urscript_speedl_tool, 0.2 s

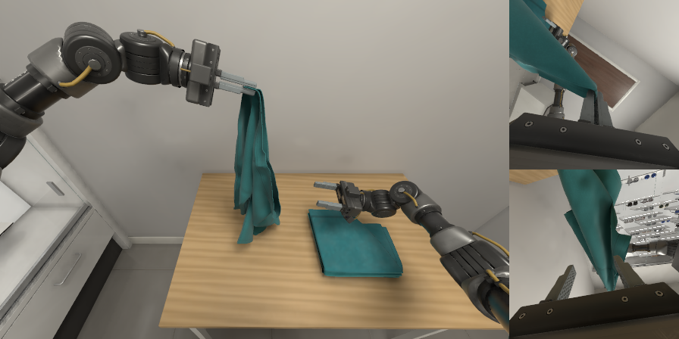R 212 499 435, -99 -13 10, -10 3 -99, 70. L -10 153 424, 97 26 -1, 25 -91 34, 4. Base. Head 0 42. Camera 777, 0 67 74, 100 0 0

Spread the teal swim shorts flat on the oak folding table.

speedl(in_tool([0.014, 0.025, 0.008, 0.26, -0.08, -0.07]), a=5) # right
rq_move(93) # right
speedl(in_tool([0.024, 0.008, 0.001, -0.11, 0.39, -0.11]), a=5) # left
rq_move(243) # left
set_base([0.000, 0.000, 0.00])
set_head([0.00, 0.00])
